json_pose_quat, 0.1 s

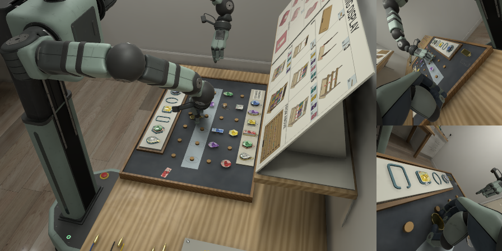R 463 28 17, 0 1 -100, -36 93 1, 12, tips 14 21 90, 14 56 91, 5 37 61, -8 34 55. L 476 315 84, 0 0 -100, -2 100 0, 0, tips 18 -37 68, 15 -40 104, 5 -37 63, -8 -34 56. Base. Camera 705 -895 805, -21 73 -65, 97 26 -3
{"right": {"position": [0.463, 0.028, 0.017], "rotation": [0.001, -0.185, 0.983, 0.004], "gripper": 0.012, "thumb": [0.014, 0.021, 0.090], "index": [0.014, 0.056, 0.091], "middle": [0.005, 0.037, 0.061], "ring": [-0.008, 0.034, 0.055]}, "left": {"position": [0.476, 0.315, 0.084], "rotation": [0.002, -0.011, 1.000, 0.001], "gripper": 0.000, "thumb": [0.018, -0.037, 0.068], "index": [0.015, -0.040, 0.104], "middle": [0.005, -0.037, 0.063], "ring": [-0.008, -0.034, 0.056]}, "base": [0.000, 0.000, 0.000]}

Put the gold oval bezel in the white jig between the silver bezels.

{"right": {"gripper": 0.008, "thumb": [0.015, 0.024, 0.089], "index": [0.015, 0.052, 0.090], "middle": [0.005, 0.037, 0.058], "ring": [-0.008, 0.034, 0.053]}, "left": {"thumb": [0.018, -0.038, 0.068], "middle": [0.005, -0.036, 0.063]}}
